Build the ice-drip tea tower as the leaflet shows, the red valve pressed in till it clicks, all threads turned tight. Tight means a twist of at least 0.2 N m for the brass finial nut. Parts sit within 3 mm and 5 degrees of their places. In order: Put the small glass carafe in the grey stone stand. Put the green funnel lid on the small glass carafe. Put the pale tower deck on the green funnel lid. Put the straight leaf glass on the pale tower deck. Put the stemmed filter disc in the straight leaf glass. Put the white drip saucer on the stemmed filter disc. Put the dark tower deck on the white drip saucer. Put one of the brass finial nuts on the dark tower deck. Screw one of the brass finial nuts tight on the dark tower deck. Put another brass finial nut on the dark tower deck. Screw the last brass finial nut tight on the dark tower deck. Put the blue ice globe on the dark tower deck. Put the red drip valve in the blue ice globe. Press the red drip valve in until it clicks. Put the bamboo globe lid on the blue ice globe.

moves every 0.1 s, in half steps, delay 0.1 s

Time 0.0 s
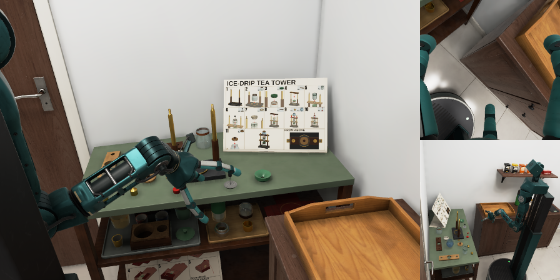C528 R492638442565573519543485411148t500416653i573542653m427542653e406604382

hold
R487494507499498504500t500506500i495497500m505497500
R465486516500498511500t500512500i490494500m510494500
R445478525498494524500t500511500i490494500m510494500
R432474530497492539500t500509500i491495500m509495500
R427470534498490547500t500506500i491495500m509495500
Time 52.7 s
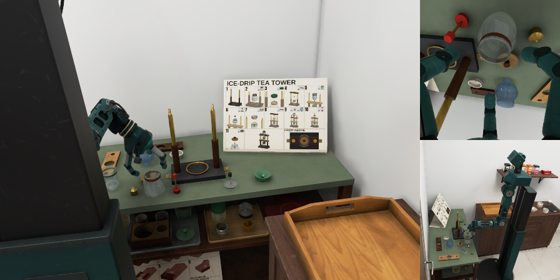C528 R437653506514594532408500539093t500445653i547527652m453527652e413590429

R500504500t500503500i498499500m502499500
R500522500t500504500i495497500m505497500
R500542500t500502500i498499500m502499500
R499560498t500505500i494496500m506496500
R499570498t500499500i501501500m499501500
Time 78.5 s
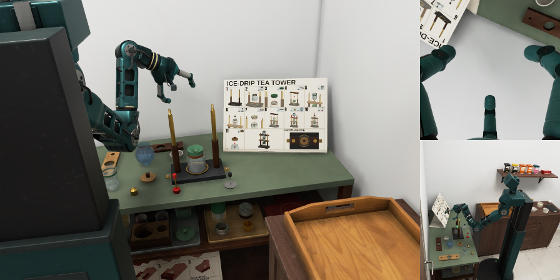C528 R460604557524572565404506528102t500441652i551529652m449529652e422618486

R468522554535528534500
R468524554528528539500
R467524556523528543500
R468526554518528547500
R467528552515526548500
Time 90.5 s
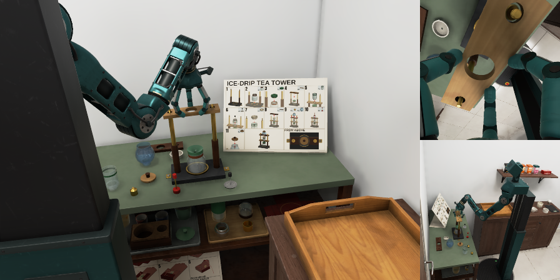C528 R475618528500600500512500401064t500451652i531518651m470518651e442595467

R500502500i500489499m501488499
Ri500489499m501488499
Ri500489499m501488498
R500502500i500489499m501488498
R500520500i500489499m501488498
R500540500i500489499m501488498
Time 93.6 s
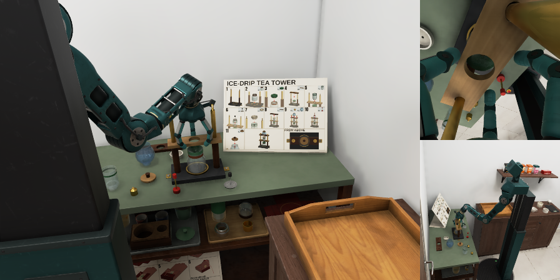C528 R475647528500600501512500401081t500448652i541523652m460523652e437601459

R500484500
R500468500
R499474498
Ri501501501
hold
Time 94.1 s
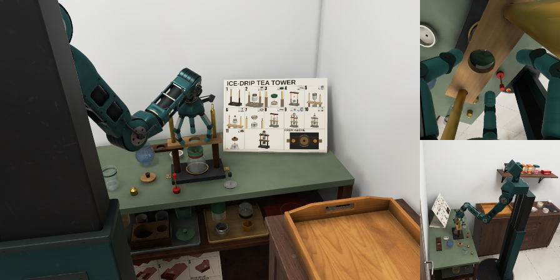C528 R475642528500600501512501401082t500451652i542524652m458524653e437600460

hold
R494482500502498499500
R482462498504496499500t500505499i494496499m506497499
R461456492513490495500t500502500i498499500m502499500
R443458488522484490500t500503500i496498500m504498500
R422464483527478486500t500509499i489494498m511494498
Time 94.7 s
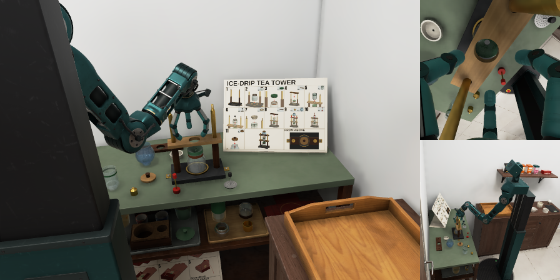C528 R469635528503600508518507402076t500454652i540523652m461523652e432604455

R409472481527474486500t500501500i499500500m501500500
R402480481520470491500m498501500
R402486481509466495500
R404494481503464497500
R404504479501464502500
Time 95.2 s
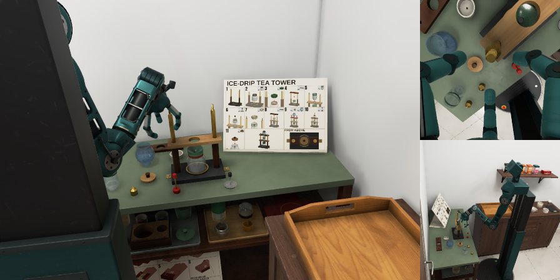C528 R444628523508596527545521413073t500455652i538522652m462522652e419609441

R405516478502464506500
R408526479503464509500
R409534481508470510500
R407538484510476509500
R409542483
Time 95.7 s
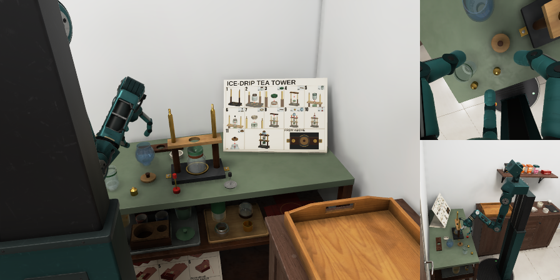C528 R418634518494595532568527432074t500455652i539522652m461522652e413610429

R414546484503496501500
R423552487
R437556490501500502500
R459552493
R482542498
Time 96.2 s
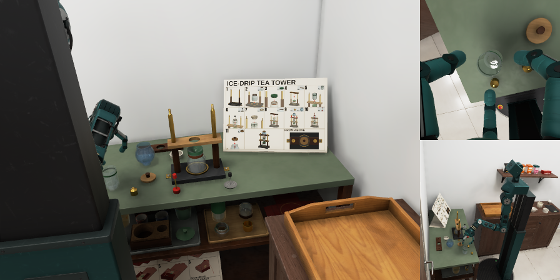C528 R398648514491594533570529435074t500455652i539522652m461522652e412609419

R496524499
R500508500
hold
hold
R500524500t500502500i498499500m502499500
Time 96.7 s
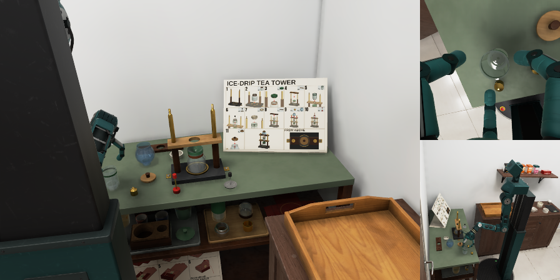C528 R396653514491594533570530435074t500455652i539522652m461522652e412609418

R500550500t500503500i496498500m503498500
R498564501500498500500t500508499i490494498m510494498
R500562500t500501500i498499500m502499500
R500550500i502501500m499501500
R500534500m496502501
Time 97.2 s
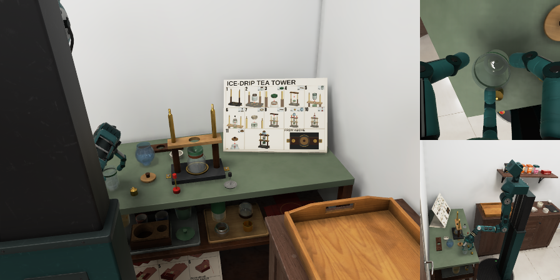C528 R396666514491594533570529435062t500459652i533519652m467519651e412609418

R500518500
hold
hold
Rt500502500i498499500m502499500
Rt500504500i496498500m504498500
Rt500504500
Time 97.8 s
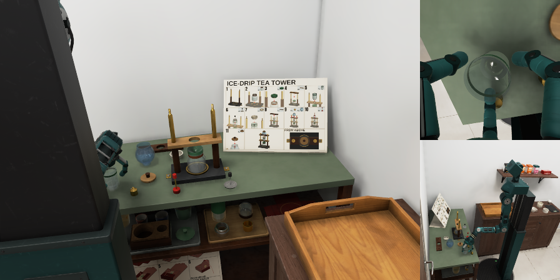C528 R396670514491594533570530435065t500459652i535520652m465520652e412609419

Rt500504500i496498500m504498500
Rt500504500i496498500m504498500
Rt500504500i496498500m504498500
Rt500504500i496498500m504498500
Rt500504500i499500500m499500500
Rt500501500i498499500m502499500
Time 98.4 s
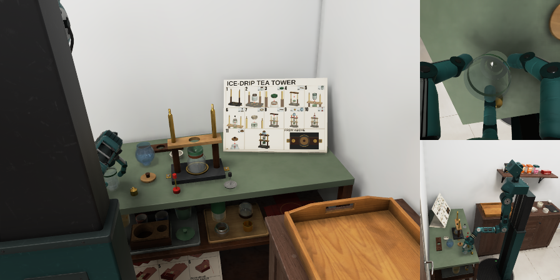C528 R396669514491594533570530435054t500466653i531518652m469518653e412609419

Rt500506498i491495497m509495497
Rt500511496i485491494m516491494
Rt500513496i483490494m518490494
hold
hold
R503482501
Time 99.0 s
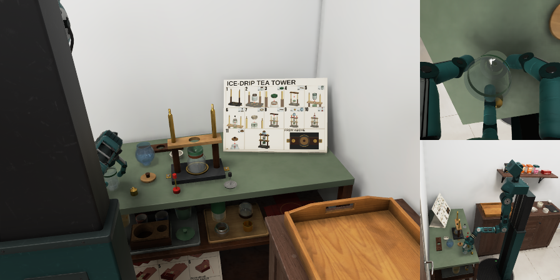C528 R396670514491594533570529435051t500467652i529517652m471517652e412609419

R509464501
R528446501500504500500
R549432500500508500500
R569430497500512500500
R583436496500516500500
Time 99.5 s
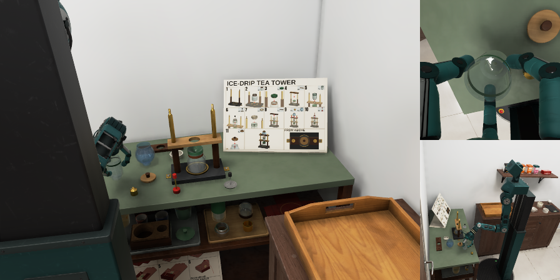C528 R409653514493594534566530431050t500467652i529517652m471517652e411609418

R589442494500518500500
R591446494499520498500
R590448490499522498500
R591448487499524498500
R592448485499524498500
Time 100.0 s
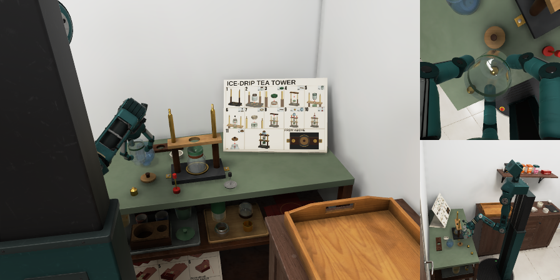C528 R431640511499594535553530420050t500467652i529517652m471517652e409610422

R594448484500524500500
R593450489500522500500
R593450499497522499500
R589452520497520499500t500511497i483492494m517491493
R586456540499518498500
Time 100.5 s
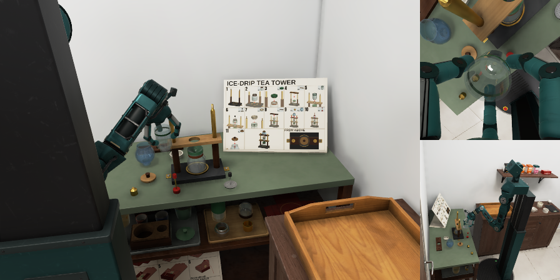C528 R456626510505594534535530411050t500467652i529517652m471517652e418610434

R576464560499516498500
R564476575499512498500
R553500579499508498500i483492494m517492493
R543520574i483492494m517492493
R525534548502500499500i483492494m517492493
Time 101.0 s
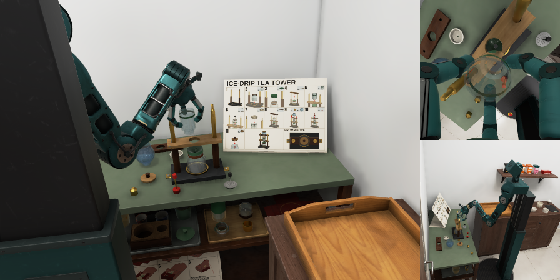C528 R474624530509594532527529408050t500467652i529517652m471517652e433605451

R510538522i483492494m517492494
R502526506i483492494m517492494
Ri483492494m517492494
Ri483492494m517492494
Ri483492494m517492494
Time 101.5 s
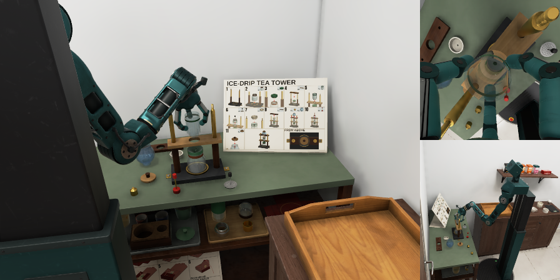C528 R474629532509594533527529408050t500467652i529517652m471517652e433605451

R498502501i483492494m517492494
R498510501498500501500i483492494m517492493
R497520499494500502500i483492494m517492493
R498520501i483492494m517492494
R498516501i483492494m517492494
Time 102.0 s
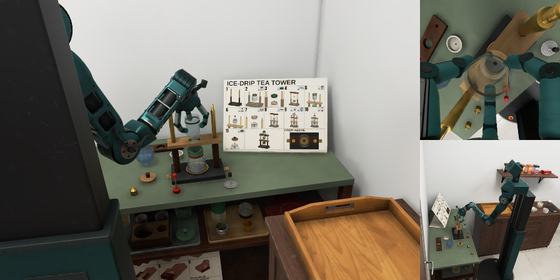C528 R474632532508595531527527408050t500467652i529517652m471517652e433605451

R500516500i483492494m517492494
R500518500i483492494m517492494
R499518498i483492494m517492494
R499514498i483492494m517492494
R500508500i483492494m517492493
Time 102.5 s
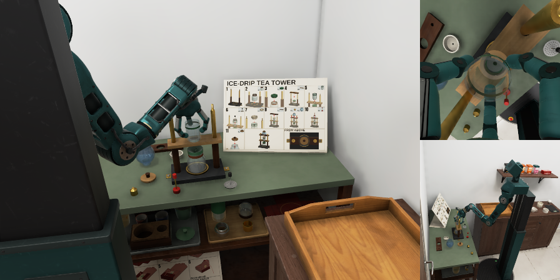C528 R474637532508595531527527408050t500467652i529517652m471517652e432605450

Ri483492494m517492493
R500500500i483492494m517493494
Ri483492494m517493494
Rt500508498i487494496m513494496
Rt500503499i495498499m505498499
Rt500499500i501500500m499500500
Rt500499500i501501500
Rt500498500i501501500m499501500
Rt500498500i502501500m498501500
Rt500496500i503502500m497502500
Rt500497500
hold
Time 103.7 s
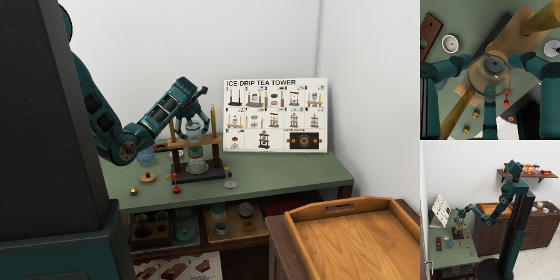C528 R474637532508595531527527408059t500462652i533519652m467519652e432605450

Rt500499500m499501500
Rt500499500
hold
R500496500
R500472500
R500446500
R500434500
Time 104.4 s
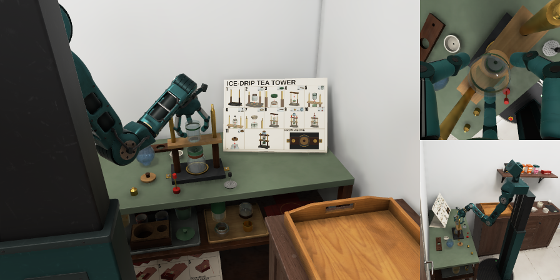C528 R474630532509595531527528408063t500461652i534520652m466520652e433605452

R500438500
R500462500
R500488500
hold
hold
R514498480t500502500i498499500m502499500
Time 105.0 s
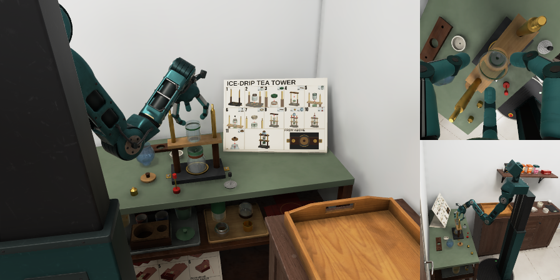C528 R474623532508595531527527408063t500461652i534520652m466520652e435603454

R534498458500502500500t500508500i493496500m507496500
R554506443497504499500t500511500i490494500m510494500
R567514438493508498500t500511500i490494500m510494500
R578522443492516494500t500501500i498499500m502499500
R581532453490522491500t500505498i493496497m507496497
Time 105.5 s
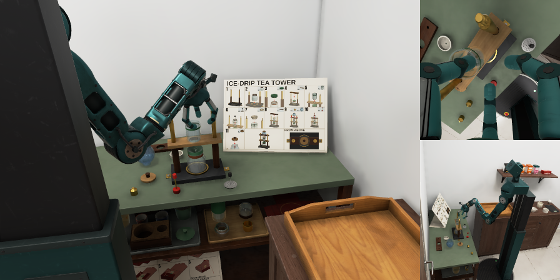C528 R487625519511596528523525406040t500472652i525514652m475514653e439603449

R573550462492524494500t500504500i497498500m504498500
R562566470494524500500t500504500i495497499m505497499
R544582480492524507500t500506498i492495497m508495497
R528592488488524513500t500501501i499500501m500500501
R515594495480522522500t500503499i497498499m503498499
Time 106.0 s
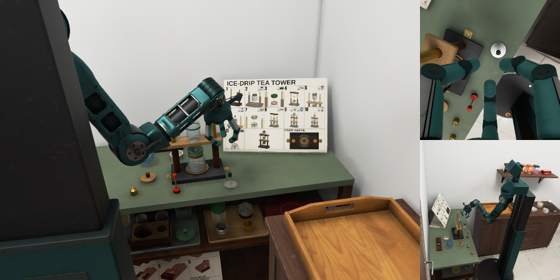C528 R503642510514598517501517401026t500477651i518510650m483510650e442603448

R509590501475518526500t500498502i504502503m496502503
R505570502481512517500
R502548499490506508500m497502501
R499524498i501501500
hold
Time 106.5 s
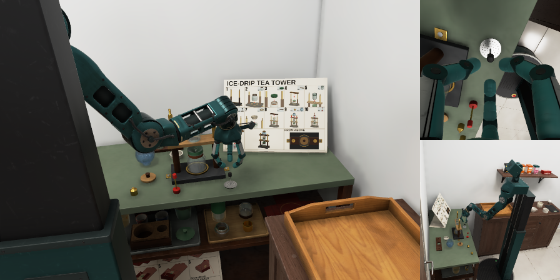C528 R505661509500600500488500401031t500476653i520512653m480512653e449598454

hold
hold
R501522502t500503500i498499500m502499500
R501542502498500501500t500503499i497498499m502499499
R498542501t500507497i492495497m508495497
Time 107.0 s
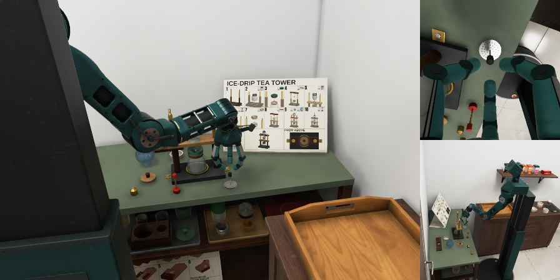C528 R505665509500600500488500401030t500477653i520512652m480512652e450597455

R499532503t500501500i499500500m501500500
R500518500t500505499i495497498m505497498
R500504500t500498502i503501502m498501502
Rt500502499i497498499m503498499
Rt500497501i503502502m498501502
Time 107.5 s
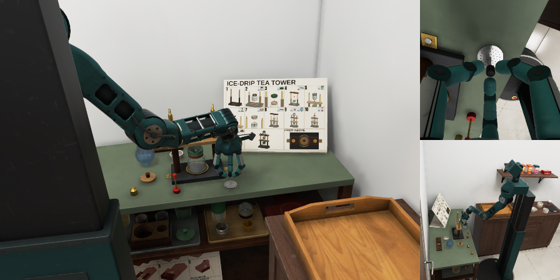C528 R505670510500600500488500401021t500481652i516509652m484509652e450597455

Rt500502500i500500501m500500501
Rt500503501i498499501m502499501
hold
Rt500504500i496498500m504498500
Rt500505500i496498500m504498500
Rt500505500i496498500m504498500
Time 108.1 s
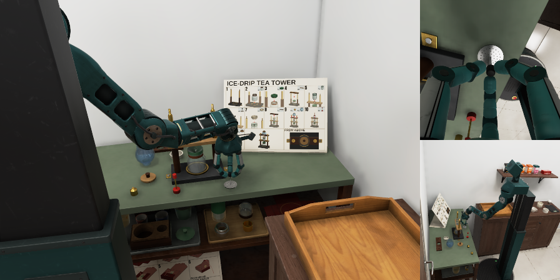C528 R505670510500600500488500401013t500486652i513507652m487507652e450597455

Rt500505500i496497500m504498500
Rt500501499i498499499m502499499
Rt500504497i494496496m506496496
Rt500507495i490494493m510494493
Rt500509495i489494493m511494493
Rt500508496m510494494
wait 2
R500484500
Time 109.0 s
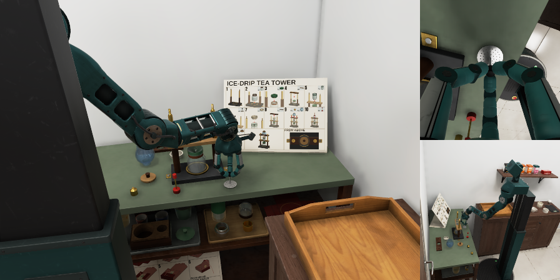C528 R505670510500600500488500401008t500488652i511506652m489506652e450597455

R500464500
R498438501
R494418502
R489406504500496500500
R485402505500492500500
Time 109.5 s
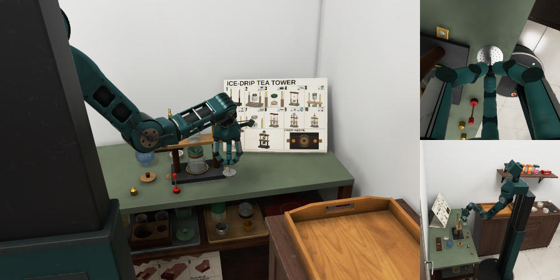C528 R504653510500600500489500401008t500488652i511506652m489506652e448598454

R480400509498486501500
R472402512499482503500
R464404517499480503500
R455410522498478501500
R449414530500482500500
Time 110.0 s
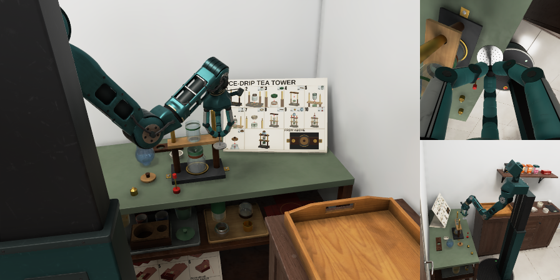C528 R495626514501600500505500400008t500488652i511506652m489506652e449596458

R445420536501486502500
R445428549
R444440558
R443460560
R443482556
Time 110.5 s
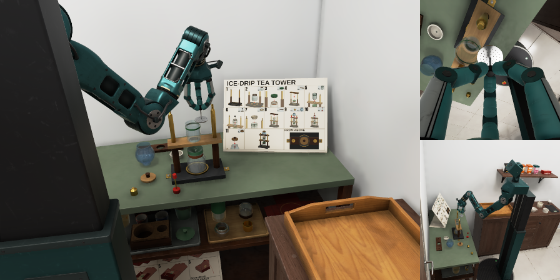C528 R480609527500600500511500401008t500488652i511506652m489506652e448591470

R462510537
R483528517
R497524503500498500500
hold
R500500500
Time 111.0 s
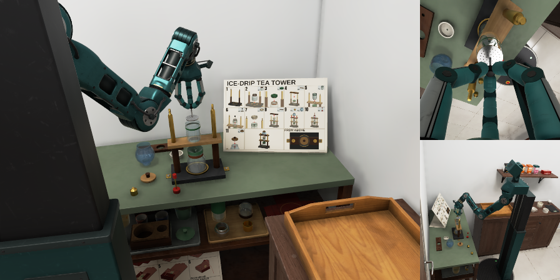C528 R475613532500600500512500401008t500488652i511506652m489506652e444592471

hold
hold
hold
R498512501
R498524501499502498500
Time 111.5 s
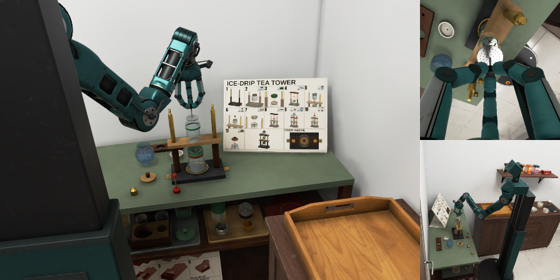C528 R475614532500600500512500401008t500488652i511506652m489506652e444592471

R498524501
R498518501501500497500
R498514501
R499512498
R500508500
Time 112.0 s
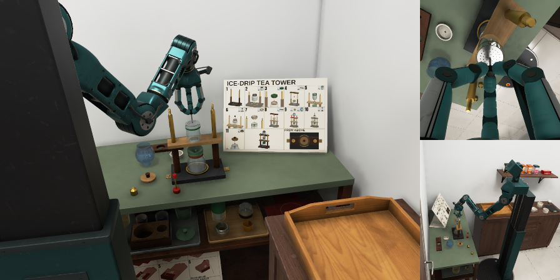C528 R474619532502600500511500401008t500488652i511506652m489506652e442594469

hold
R500500500
hold
R500502500
R500516500
R500532500
R500540500
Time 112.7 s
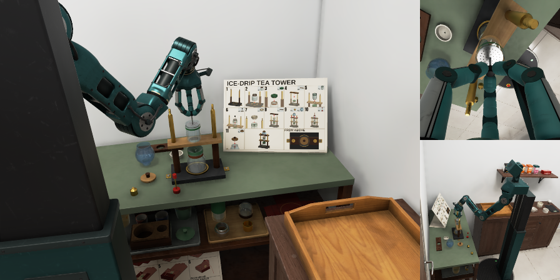C528 R474622532502600500511500401008t500488652i511506652m489506652e441595468

R500536500
R500528500
R499518498
R499510498
R500502500
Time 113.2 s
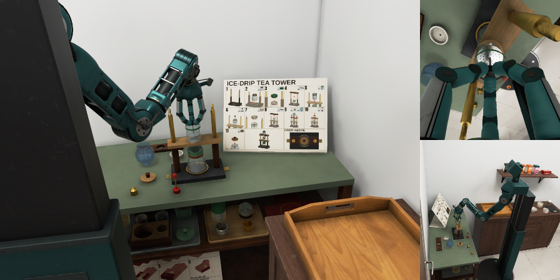C528 R474629532502600500511500401008t500488652i511506652m489506652e440597466

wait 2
Rt500504498i495497497m505497497
R500498500t500499500i499500500m501500500
R500496500i501500500m499500500
R500494500t500498500i501501500m499501500
R500494500t500498500i502501500m498501500
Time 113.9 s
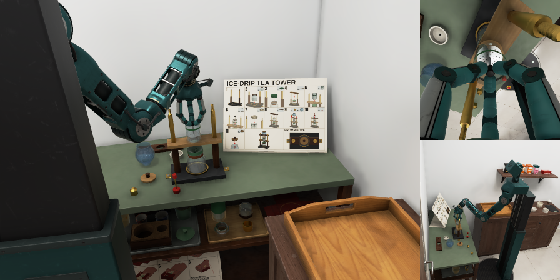C528 R474629532502600500511500401011t500487652i512507652m488507652e440597466

R500492500
R500484500
R498478501t500499500
R498484501t500498500m499501500
Ri501501500
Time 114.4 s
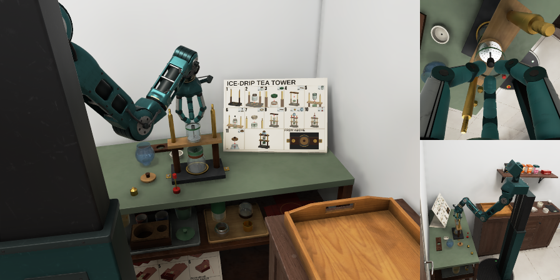C528 R474625533502600500511500401015t500484652i514508652m486508652e440596467

hold
hold
R502480499502486499500t500497500i503502500m497502500
R503458501505470496500t500491500i508504500m492505500
R504446505510460492500t500486500i512507500m488507500
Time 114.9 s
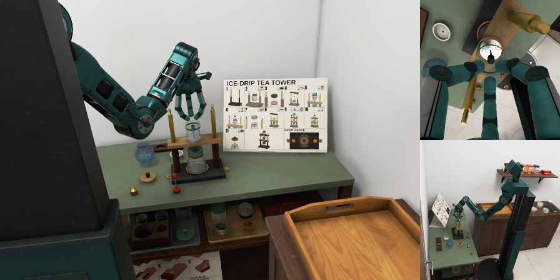C528 R475620533503600502522501402023t500480652i517510652m483510652e442595468

R507446508515454488500t500483500i515509500m485509500
R510450511517450483500t500482500i516509500m484509500
R512454515518450479500t500485500i514508500m486508500
R513462519519452476500
R516468522519454476500
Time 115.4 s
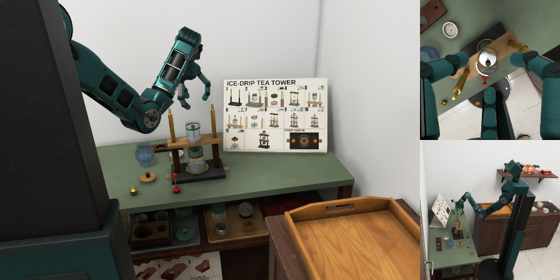C528 R478606537516596525567508426072t500455652i538522652m462522652e446592469

R517476524516456473500
R517480526515456471500
R518486528512456468500
R521490529512458466500
R519494529509458465500
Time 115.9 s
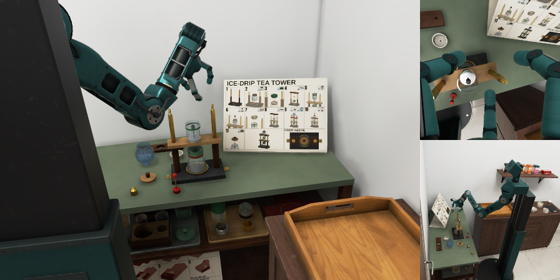C528 R483602545527586543590494456074t500455652i539522652m461522652e448590471

R519496529506458464500
R519500531504458463500
R519502531501460461500
R519504531499460460500
R519506529494460460500
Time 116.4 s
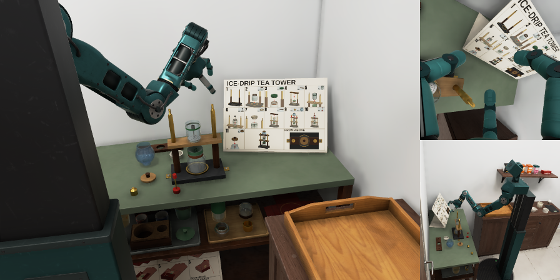C528 R489602553536573558592461492074t500455652i539522652m461522652e449587474

R518508532491462461500
R516510533489462462500
R516510533485462463500
R515510531481462464500
R515512531481462464500
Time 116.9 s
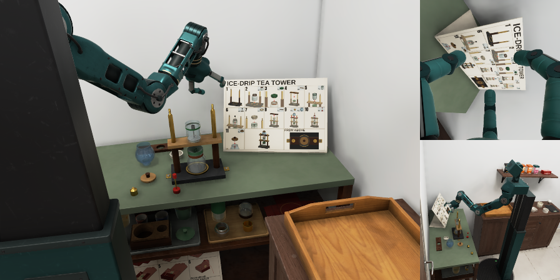C528 R494605562538568563569434530074t500455652i539522652m461522652e449581482

R513514531480462462500
R511516530480462462500
R509516531481462464500
R506518530479462465500
R504518528482466466500
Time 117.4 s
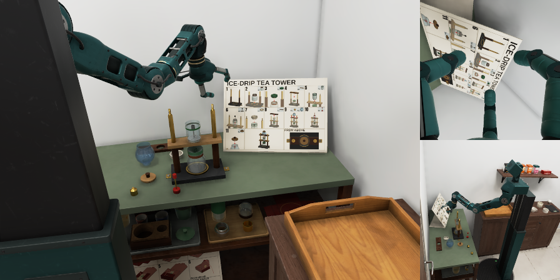C528 R497609570537567564527426561074t500455652i539522652m461522652e448574489

R502510516488480479500
R499504504
R500498500499500498500
hold
R499502503499498498500
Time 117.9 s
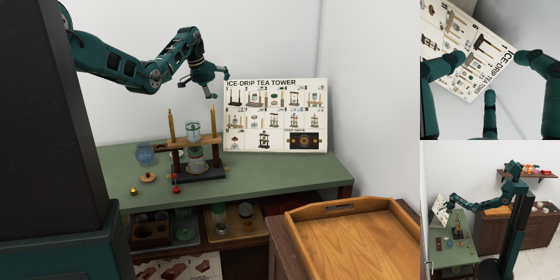C528 R497610573538566564514427567074t500455652i539522652m461522652e446573491

R498510511493484486500
R495518523486468471500
R492524526482462466500
R487526524481462464500
R481526517481462464500
